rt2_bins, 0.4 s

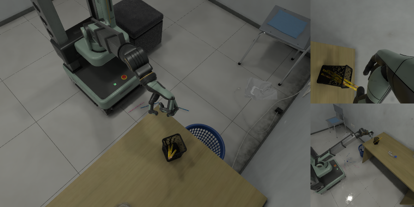R 859 -256 929, 49 -60 -63, 82 57 9, 18, tips 17 23 107, 17 70 108, 6 43 74, -10 40 66. Camera 1054 -527 1624, -32 37 -87, 72 69 3

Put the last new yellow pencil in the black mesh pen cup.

0 91 128 143 128 128 128 179 127 124 128 127 133 127 128 128 128 128 128 128
